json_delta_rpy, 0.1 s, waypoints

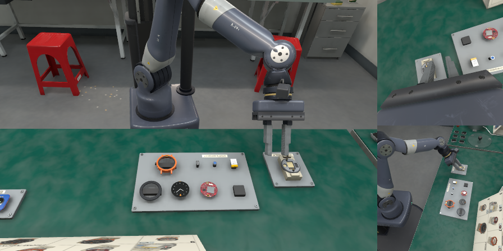R 525 266 80, 64 -10 -76, -15 -99 0, 30. Camera 861 -35 513, -71 16 -68, 19 98 4

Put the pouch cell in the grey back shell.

{"arm": {"position": {"x": -11.0, "y": -58.8, "z": -3.1}, "rotation": {"roll": -0.2, "pitch": -0.9, "yaw": 0.0}}}
